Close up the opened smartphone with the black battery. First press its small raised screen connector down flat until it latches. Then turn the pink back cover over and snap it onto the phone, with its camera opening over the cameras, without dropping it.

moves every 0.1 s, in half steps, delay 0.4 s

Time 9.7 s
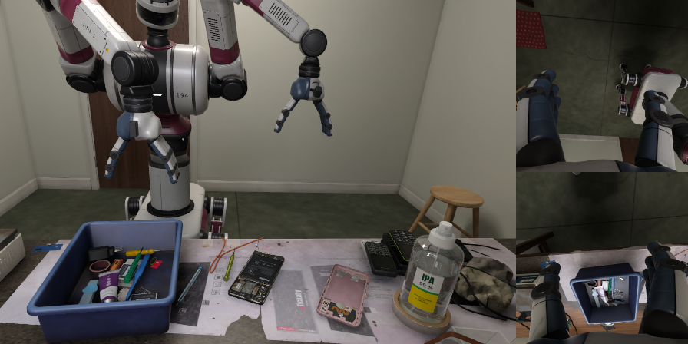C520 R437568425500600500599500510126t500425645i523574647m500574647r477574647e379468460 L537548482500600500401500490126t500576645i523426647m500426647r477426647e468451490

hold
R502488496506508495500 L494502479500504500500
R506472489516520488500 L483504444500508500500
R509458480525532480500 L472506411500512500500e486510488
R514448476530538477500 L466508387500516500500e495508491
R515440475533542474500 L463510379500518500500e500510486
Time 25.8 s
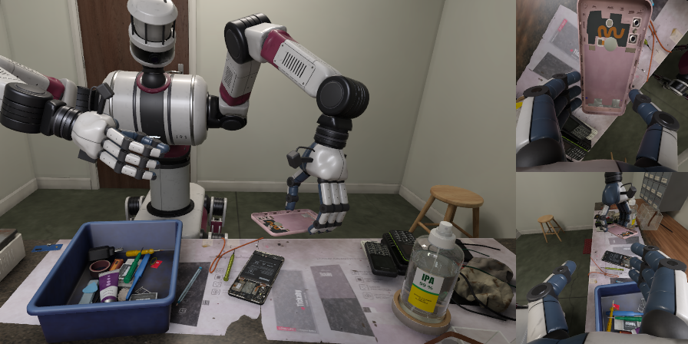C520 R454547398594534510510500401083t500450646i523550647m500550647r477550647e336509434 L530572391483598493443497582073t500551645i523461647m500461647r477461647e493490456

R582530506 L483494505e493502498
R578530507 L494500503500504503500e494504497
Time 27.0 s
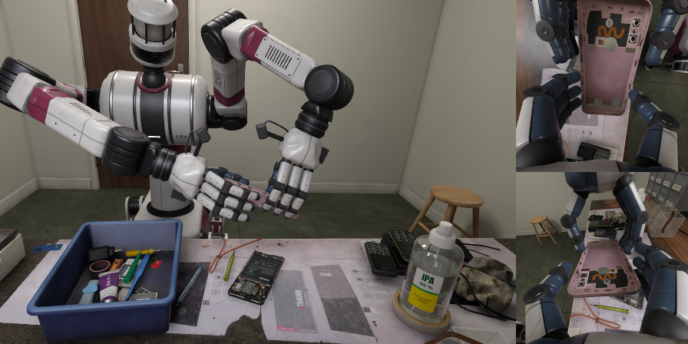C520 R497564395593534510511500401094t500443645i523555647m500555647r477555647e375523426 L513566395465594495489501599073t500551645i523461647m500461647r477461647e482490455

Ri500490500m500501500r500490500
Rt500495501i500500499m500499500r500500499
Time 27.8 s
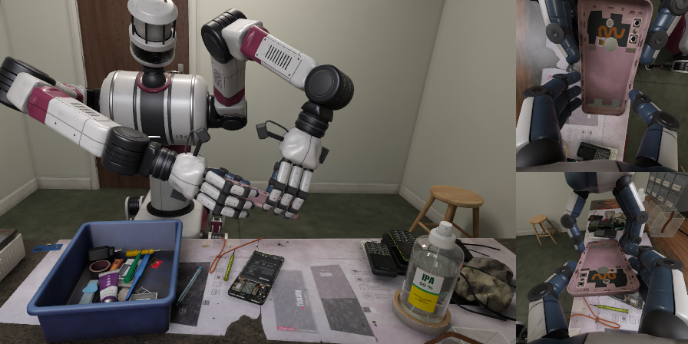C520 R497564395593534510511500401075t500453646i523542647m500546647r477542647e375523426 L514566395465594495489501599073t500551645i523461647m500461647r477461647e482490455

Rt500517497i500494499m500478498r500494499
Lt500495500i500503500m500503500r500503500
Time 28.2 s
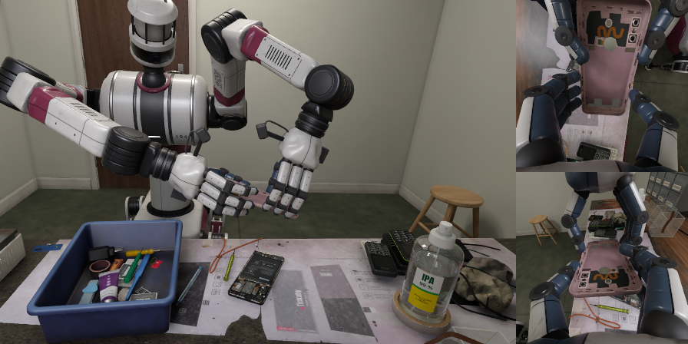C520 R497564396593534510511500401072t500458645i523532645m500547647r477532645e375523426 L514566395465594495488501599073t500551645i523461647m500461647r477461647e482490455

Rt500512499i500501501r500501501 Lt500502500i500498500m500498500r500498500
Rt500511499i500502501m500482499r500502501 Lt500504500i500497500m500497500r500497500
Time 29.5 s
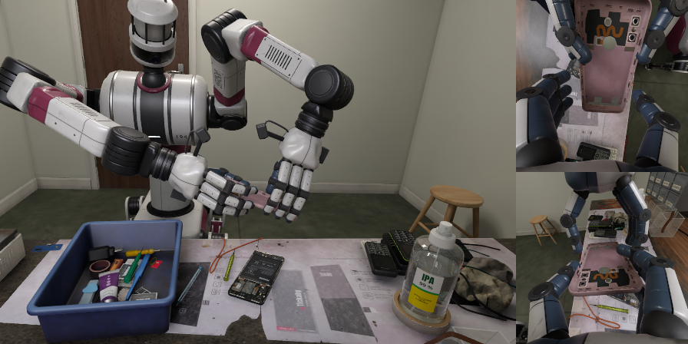C520 R497564395593534510511500401072t500458645i523529646m500547647r477529646e375523426 L514566395465594495489501599093t500556645i523446647m500446647r477446647e482490455

R500500500403464490500t500508499i500503500m500483499r500503500
R500500500399462488500t500507499 L500502500
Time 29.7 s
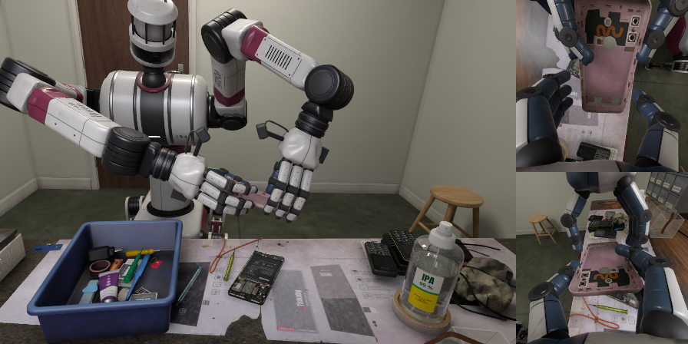C520 R497564395593534510512496401072t500458645i523527646m500547647r477527646e375523426 L514566395465594495489501599093t500556645i523446647m500446647r477446647e482490455

R500500500397462490500t500509499i500501500m500481498r500501500
R500500500397462490500t500513499i500499500m500479498r500499500 L500504503501500501500
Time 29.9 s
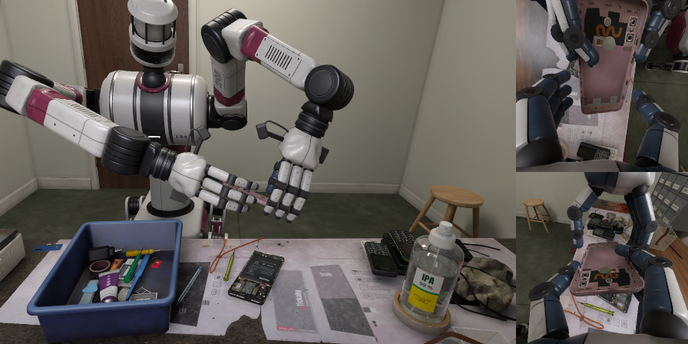C520 R497564395593535510521472406072t500458645i523528646m500548647r477527646e375524425 L513566395465594495489501599093t500556645i523446647m500446647r477446647e482490455

R500500500397462490500t500516498i500497500m500479498r500497500 L498504504500502503500
R501500499399462488500t500517498m500479498 L497506506500502503500
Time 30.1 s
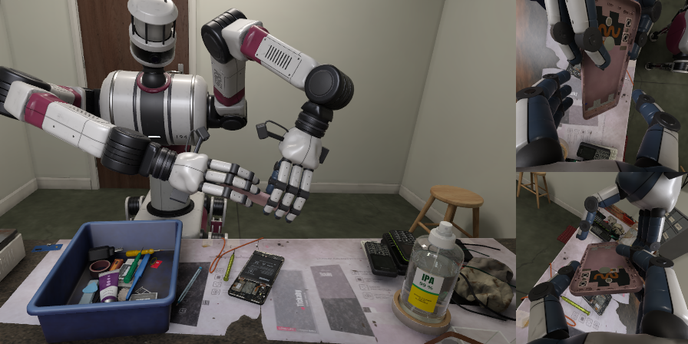C520 R497564395593535510531439427072t500458645i523529646m500548647r477529646e373527425 L513566395465594495489501599093t500556645i523446647m500446647r477446647e482490455

R500500500399462488500t500516498 L498506507498500504500
R500500500399464488500t500514499m500481499 L500506506
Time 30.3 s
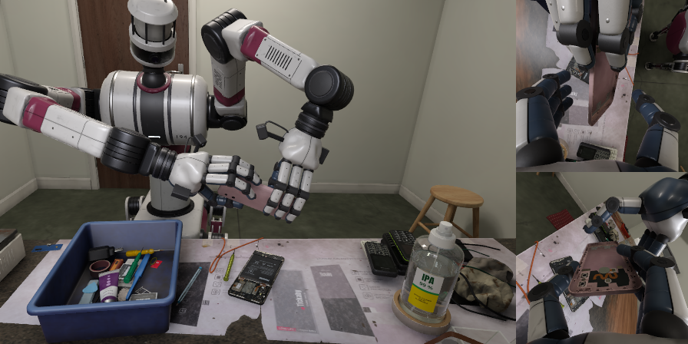C520 R497564395593535510536416460072t500457645i523530646m500547647r477530646e372530424 L514566395465594495489501599093t500556645i523446647m500446647r477446647e482490455

R500500500397464490500t500512499i500501500m500482499r500501500 L500506506500500503500
R500500500397462490500t500510499i500502500m500483499r500502500
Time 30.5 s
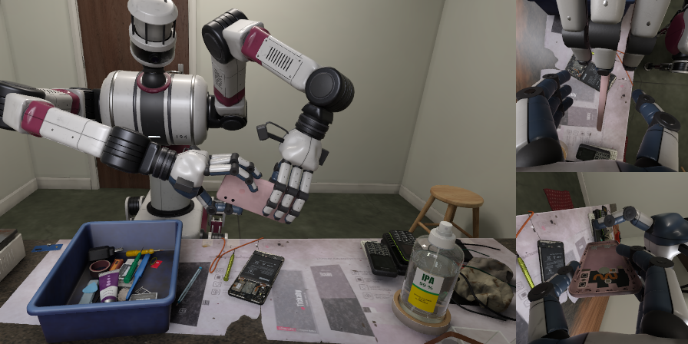C520 R497564395593535510536407489072t500457645i523529646m500547647r477529646e372533423 L513566396464593495489501599093t500556645i523446647m500446647r477446647e482490455

R500500500399462488500t500508499i500503500m500484499r500503500 L499504501500500503500
R500500500408466490500
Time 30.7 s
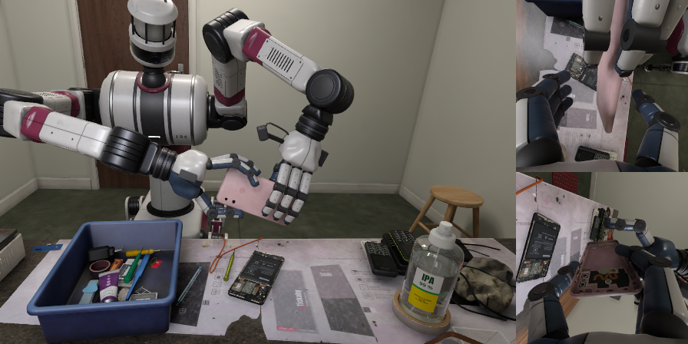C520 R497564395593534510528412539072t500458645i523527646m500547647r477527646e371537423 L513567397463593494489502599093t500556645i523446647m500446647r477446647e482490455

R500500500421472492500t500510499i500501500m500481498r500501500
R500500500445480494500t500513499i500499500m500480498r500499500
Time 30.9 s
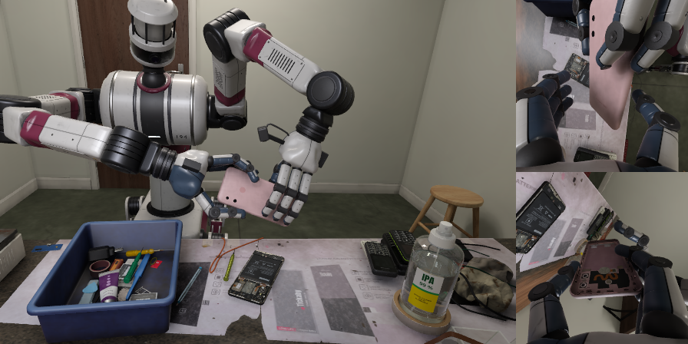C520 R497564395593535509518433572072t500458645i523527646m500547647r477527646e370540422 L513568397462592495489501599093t500556645i523446647m500446647r477446647e483490455

R500500500466488496500t500516498i500497500m500479498r500497500
R501500501484494498500
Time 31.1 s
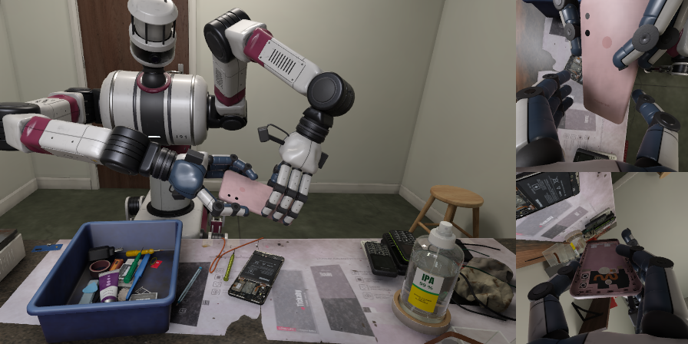C520 R497564395594534510504464593072t500457645i523529646m500547647r477529646e370544422 L513568397461592494489501599093t500556645i523446647m500446647r477446647e483490455

hold
R500500500t500513499i500501500m500482499r500501500
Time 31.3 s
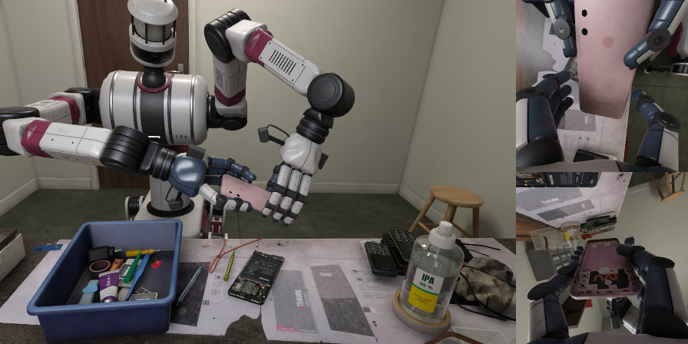C520 R497564395593534510496484599072t500457645i523530646m500547647r477530646e370546422 L513568397461592494489501599093t500556645i523446647m500446647r477446647e483490455

Rt500511499m500483499
Rt500509500i500503500m500484499r500503500 Lt500497500i500502500m500502500r500502500
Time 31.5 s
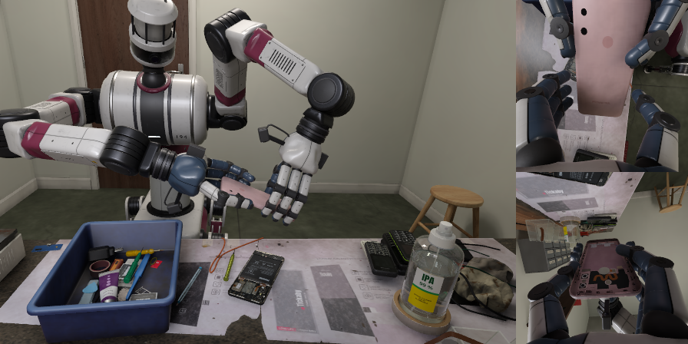C520 R497564395594534509490500600072t500457645i523528646m500547647r477528646e370547422 L513568397461592494489501599093t500556645i523446647m500446647r477446647e483490455

Rt500508500 L500500500501502499500t500495500i500501500m500501500
Rt500509499m500483498 L500498497t500498500i500502500m500502500
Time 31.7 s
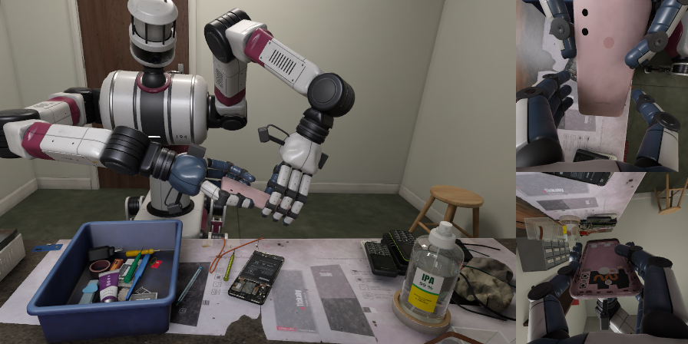C520 R497564395594534510490500599072t500458645i523527646m500547647r477527646e370548422 L513568397461592494489501599093t500556645i523446647m500446647r477446647e483490455

Rt500513499i500499500m500480498r500499500 L500498497500502497500t500497500i500501500m500501500
Rt500518498i500497500m500479498r500497500 L500500497t500496500m500502500r500501500
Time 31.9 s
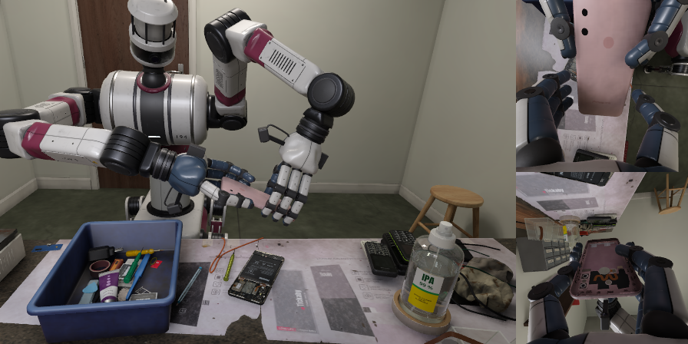C520 R497564395594534510490500599072t500457645i523528646m500547647r477528646e370548422 L513568397461592494489501599093t500556645i523446647m500446647r477446647e483490455

Ri500496500m500479498r500496500 L499500499499502499500i500501500
Lt500501500m500501500
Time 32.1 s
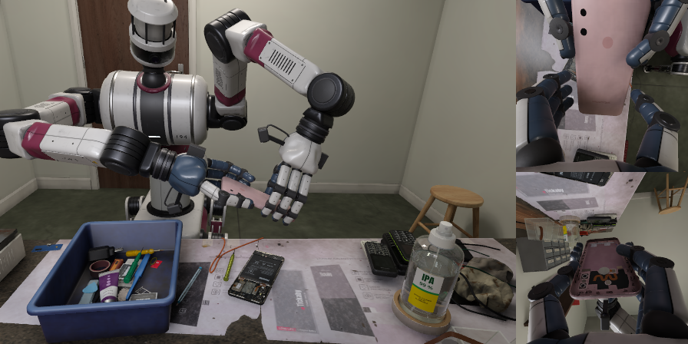C520 R497564395594534510490500599072t500457645i523529646m500547647r477529646e370548422 L513568397462592495490501599089t500553645i523447647m500447647r477447647e483490455

Rt500515498i500499500m500481499r500499500 Lt500503500
Rt500512499i500502500m500482499r500502500
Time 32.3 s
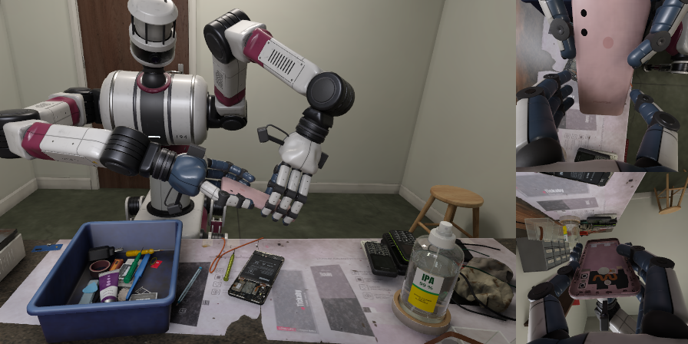C520 R497564395594534510490500599072t500457645i523529646m500546647r477529646e370548422 L513568397462593495491501600088t500553645i523448647m500447647r477448647e483490455

Rt500508499i500504500m500484499r500504500
Rt500506500m500484499
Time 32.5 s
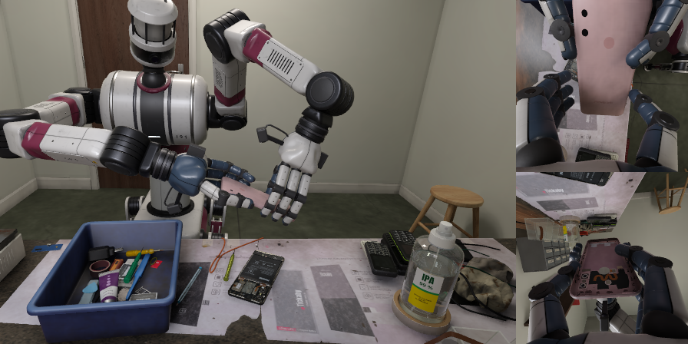C520 R497564395594534510490500599072t500458645i523527646m500547647r477527646e370548422 L513568397463593495491501600085t500551645i523448647m500448647r477448647e483490455

Ri500503500r500503500
Rt500510499i500501500m500481498r500501500
Rt500517498i500497500m500479498r500497500
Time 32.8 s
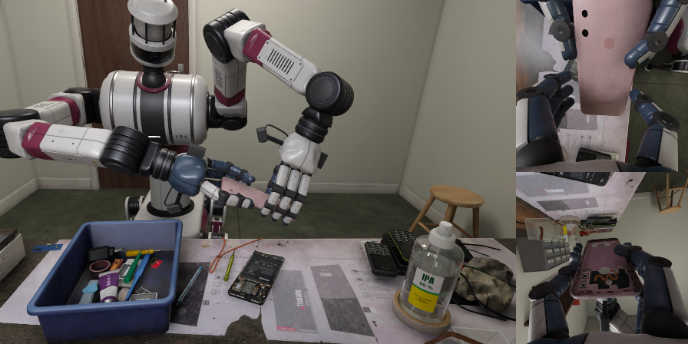C520 R497564395594534510490500599072t500458645i523526646m500547647r477526646e370548422 L513568397463593495491502600087t500553645i523448647m500448647r477448647e483490455

Rt500519497i500496499m500479498r500496499
hold
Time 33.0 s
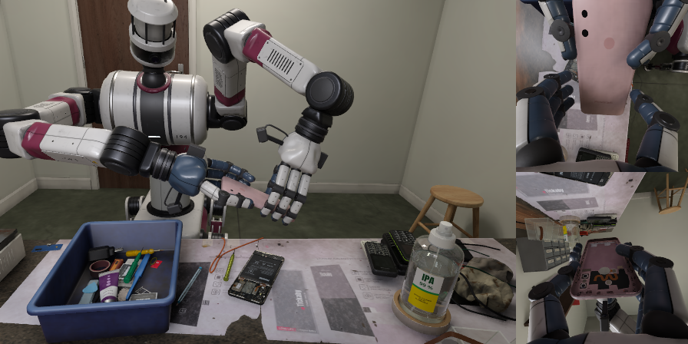C520 R497564395594534510490500599072t500457645i523529646m500547647r477529646e370548422 L513568397463593495491502600087t500553645i523448647m500448647r477448647e483490455

Rt500517498i500498500m500480499
Rt500513498i500500501m500481498r500500501
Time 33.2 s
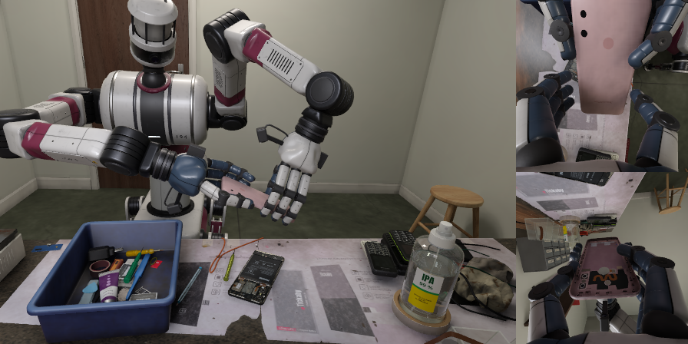C520 R497564395594534510490500599072t500457645i523530646m500546647r477530646e370548422 L513568397463593495491502600088t500553645i523448647m500448647r477448647e483490455

Rt500510499i500502501m500482499r500502501 Lt500496500i500503500m500504500r500504500
Rt500508500i500503501m500483499r500503501 Lt500495500i500504500m500505500r500505500
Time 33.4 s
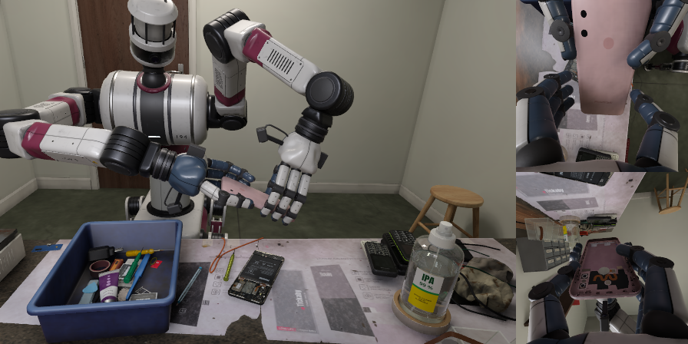C520 R497564395594534510490500599072t500457645i523528646m500547647r477528646e370548422 L513568397463593495491502600088t500553645i523448647m500448647r477448647e483490455

Rt500506500i500504500r500503500 Li500504500r500505500
Rt500505500m500484499r500503500 Lt500501500i500504500m500505500r500505500
Rt500509499i500501500m500482498r500501500 Li500504500m500505500r500505500
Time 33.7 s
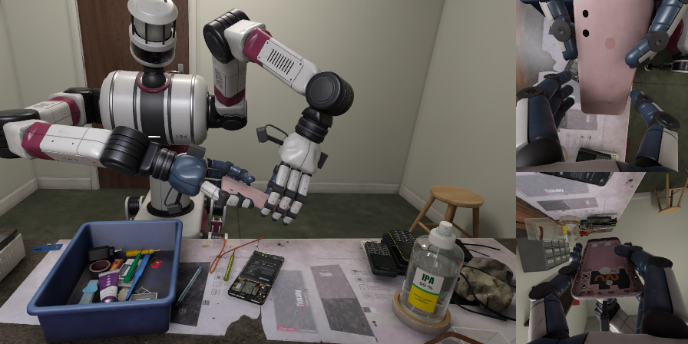C520 R497564395594534510490500599072t500459645i523526645m500548647r477527645e370548422 L513568397463593495491502600088t500553645i523448647m500448647r477448647e483490455

Rt500515498i500497500m500480498r500498500 Li500505500m500505500r500505500
Rt500518497i500495499m500479498r500496499 Li500505500m500505500r500505500
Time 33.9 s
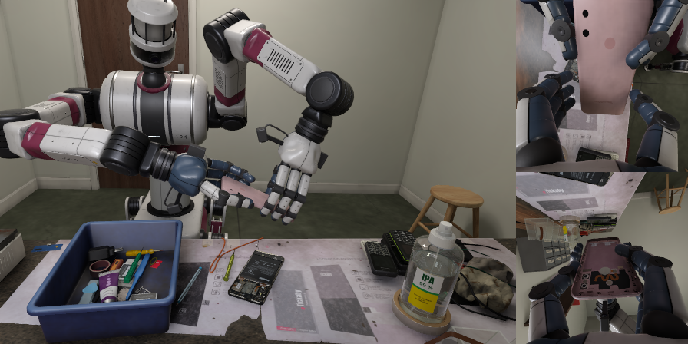C520 R497564395594534510490500599072t500458645i523527646m500548647r477528646e370548422 L513568397463593495491502600085t500552645i523450647m500450647r477450647e483490455

Rt500519497r500496499 Lt500501500i500505500m500505500r500505500
Rt500517497i500498499m500480498 Li500505500m500505500r500505500
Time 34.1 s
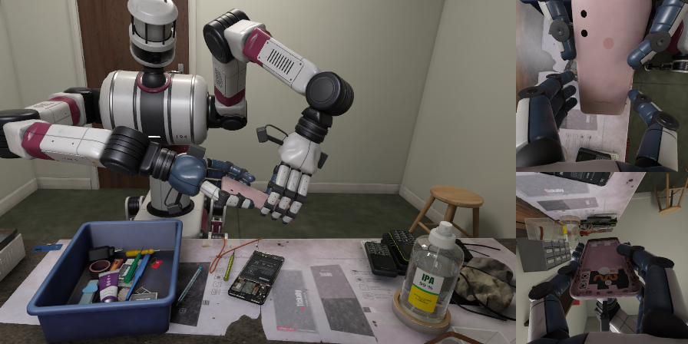C520 R497564395594534510490500599072t500457645i523530646m500547647r477530646e370548422 L513568397463593495491502600080t500550645i523452647m500453647r477453647e483490455

Rt500513498i500501500m500481498r500500501 Li500505500m500505500r500505500
Rt500509500i500503501m500482499r500502501 Li500505500m500499500r500499500
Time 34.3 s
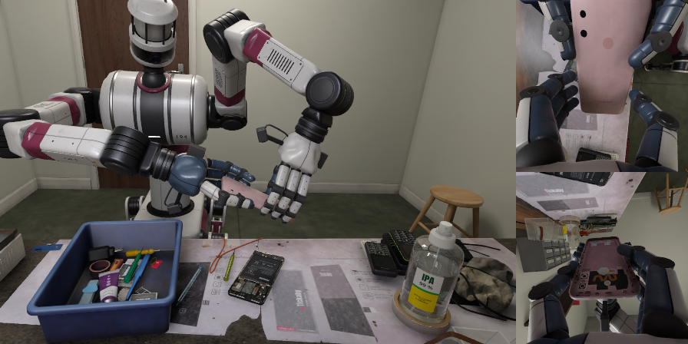C520 R497564395594534510490500599072t500456645i523530646m500546647r477530646e370548422 L513568397463593495491502600078t500552645i523454647m500455647r477456647e483490455

Rt500506500i500504501m500483499r500504501 Lt500493500i500500499m500501500r500501500
Rt500504500i500504501m500484499r500504500 Lt500489500i500501500m500502500r500502500
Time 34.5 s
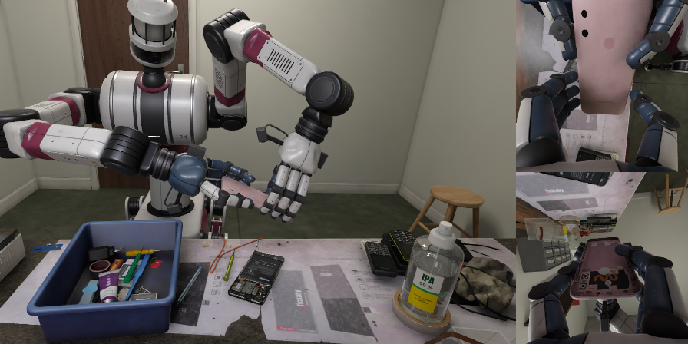C520 R497564395594534510490500599072t500458645i523527645m500547647r477527645e370548422 L513568397463593495491502600076t500552645i523458647m500458647r477459647e483490455

Lt500489500i500502500m500504500r500504500
Rt500508499i500501500m500481499r500501500 Li500505500
Rt500513499i500498500m500480499r500498500 Lt500492500m500506499r500505499
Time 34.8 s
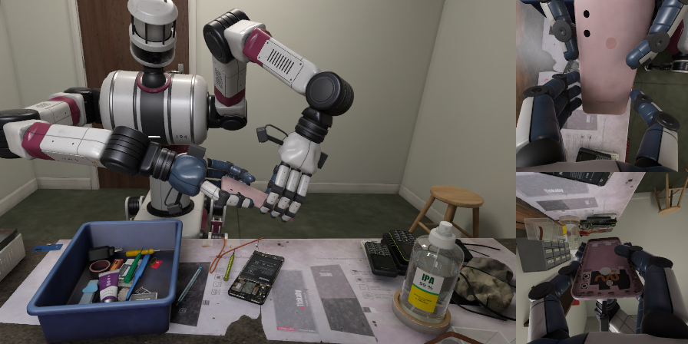C520 R497564396593534510489500599072t500459645i523528646m500548646r477528646e370548422 L513568397463593495491502600076t500553645i523460647m500460647r477460647e483490455

Rt500517498i500496499m500478498r500495499 Li500506499
Rt500518498i500495499
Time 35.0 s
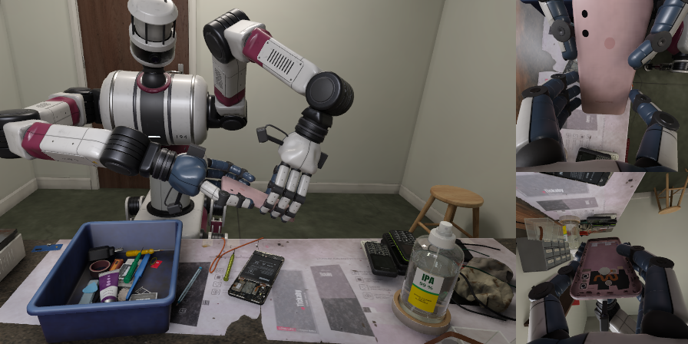C520 R497564395594534510490500599073t500457645i523530646m500547646r477530646e370548422 L513568397463593495491502600074t500551645i523459647m500459647r477460647e483490455

Rt500516498i500497500m500479499
Rt500511499i500499500m500485499r500500501
Rt500503500i500501500m500495500r500501500
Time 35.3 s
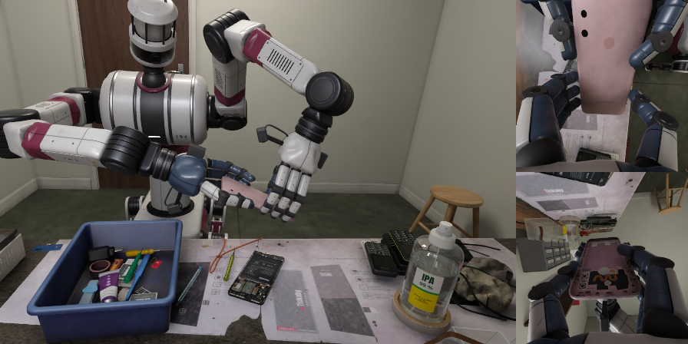C520 R497564395594534510490500599072t500457645i523530646m500547646r477530646e370548422 L513568397463593495491502600073t500550645i523459647m500459647r477460647e483490455

Rt500499500i500503500m500500499r500502500
Rt500497500i500504500m500501500r500503500
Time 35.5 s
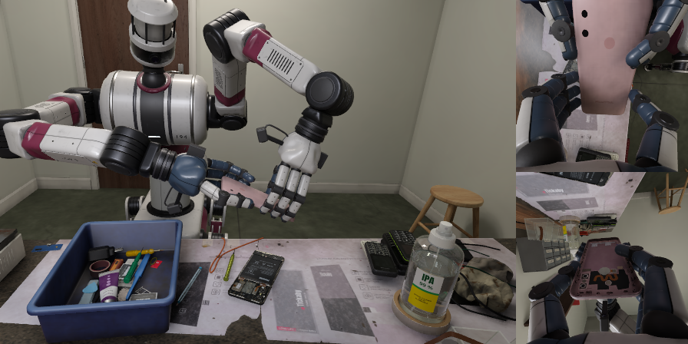C520 R497564395594534510490500599072t500458645i523527645m500547646r477527645e370548422 L513568397463593495491502600073t500550645i523459646m500460647r477460646e483490455

Rt500496500i500505500m500502500r500505500
Rt500495500i500505500m500503500r500506500
Rt500488500i500521501m500511500r500521501
Rt500491500i500521501m500509500r500520501
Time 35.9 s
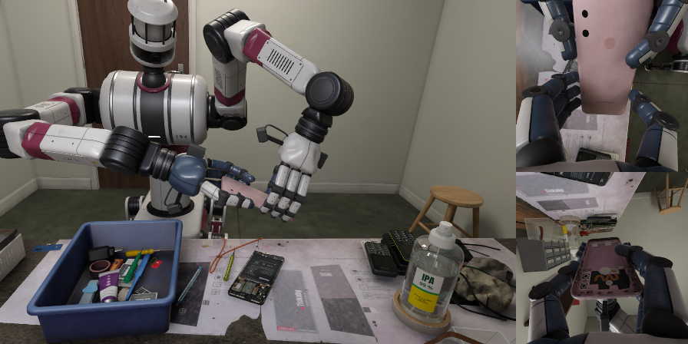C520 R497564395594534510490500599075t500457645i523528646m500550646r477528645e370548422 L513568397463593495491502600073t500551645i523459646m500460646r477460646e483490455

Rm500505500r500516500
Rm500498500r500508500
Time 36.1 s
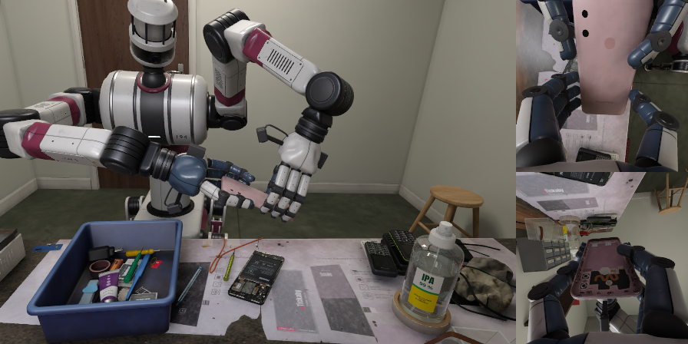C520 R497564395594534510490500599078t500455645i523531646m500551646r477530645e370548422 L513568397463593495491502600073t500551645i523459646m500460646r477460646e483490455

Rm500495500
Rm500494500
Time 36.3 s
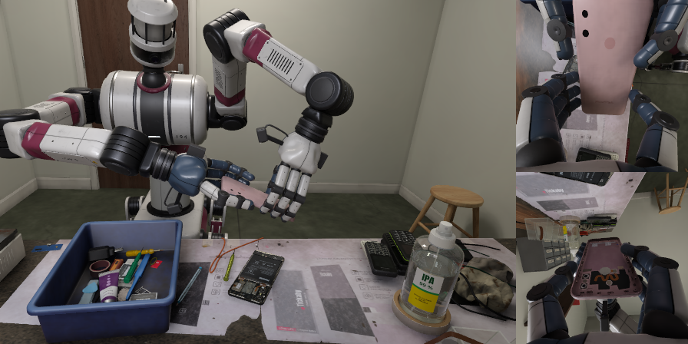C520 R497564395594534510490500599089t500450645i523540647m500556646r477540646e370548422 L513568397463593495491502600073t500551645i523459646m500460646r477460646e483490455

R497498500
R482492498
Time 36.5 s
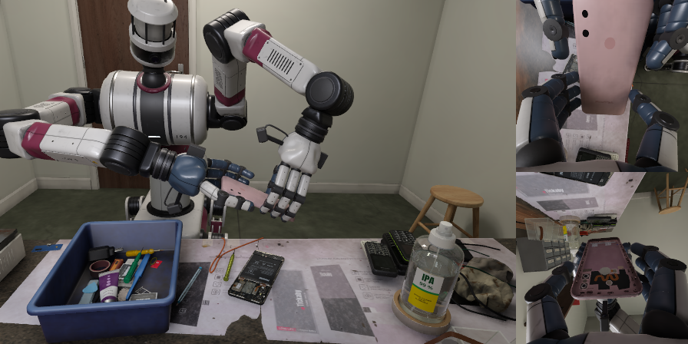C520 R497564395594534510490500599095t500447645i523551647m500559646r477550646e370548422 L513568397463593495491502600073t500551645i523459646m500460646r477460646e483490455

R461486496 L501502501
R435478492 L513506502e504506496
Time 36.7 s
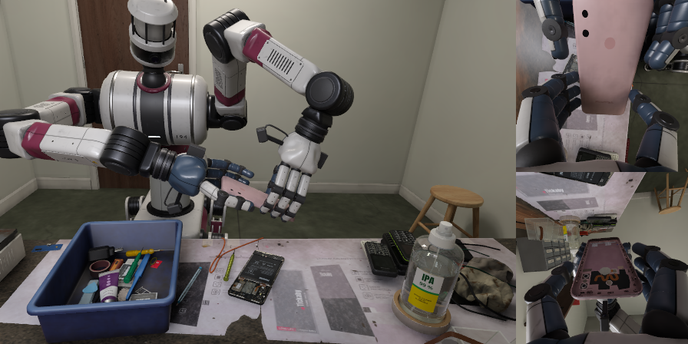C520 R497564395594534510490500599092t500446645i523552647m500556646r477552647e370548422 L513568397463593495491502600073t500551645i523459646m500460646r477460646e483490455

R418470492 L524512502500496500500e502516487
R411468490 L523520498504482496500e485524481
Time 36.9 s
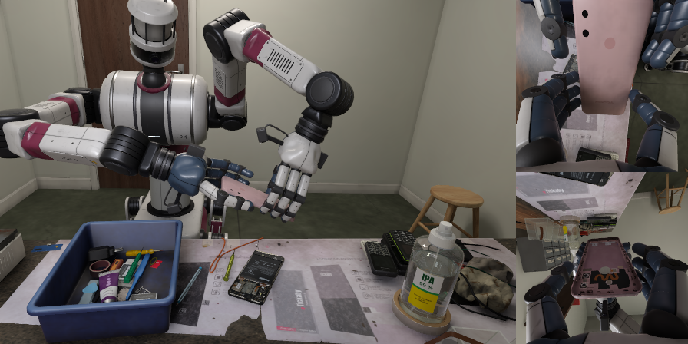C520 R497564395594534510490500599089t500446645i523552647m500553646r477552647e370548422 L513568397463593495491502600073t500551645i523459646m500460646r477460646e483490455

R413466491 L513526493509466489500e467524482
R427472492 L503532489510454485500e458524482
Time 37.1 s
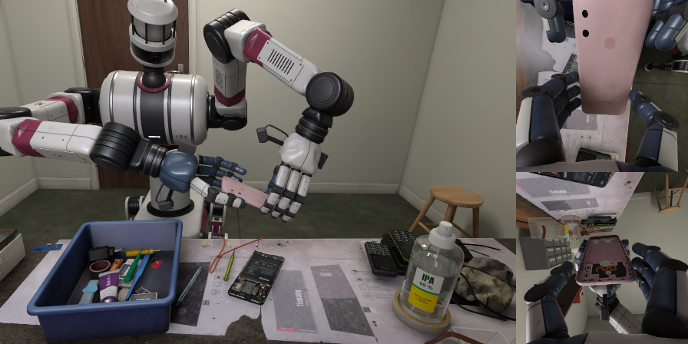C520 R492562395594534509490500599089t500446645i523552647m500553646r477552647e366547422 L513568397463593495491502600073t500551645i523459646m500460646r477460646e483490455

R448480494 L499534487512450483500
R473490498 L498532486513448482500
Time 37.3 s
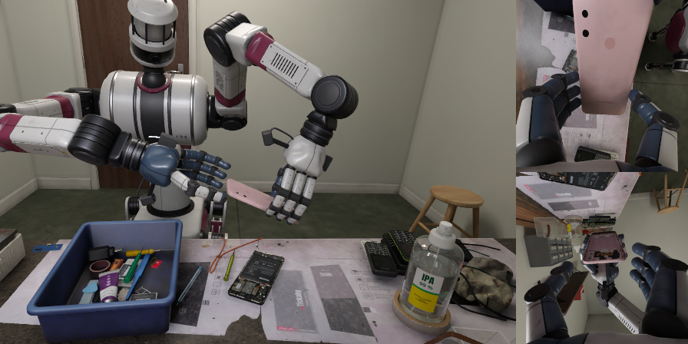C520 R482558394594534509490500600089t500446645i523552647m500553646r477552647e358545422 L516570397463593495489501599073t500551645i523459646m500460646r477460646e483492454

L496534484513448482500
L498530486510456485500
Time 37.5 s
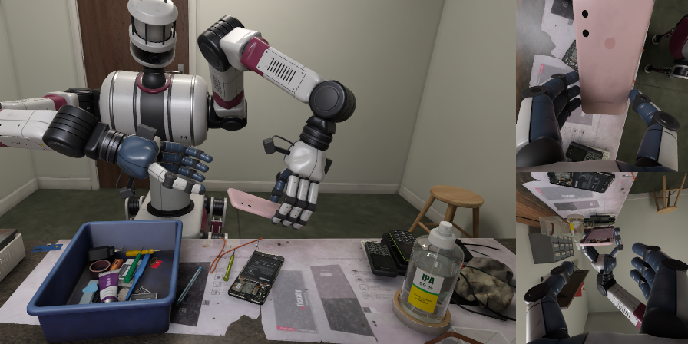C520 R473555393594534509490500600089t500446645i523552647m500553646r477552647e350544422 L517573396468595493474498597073t500551645i523459646m500460646r477460646e480494452

L499516493506474492500
hold
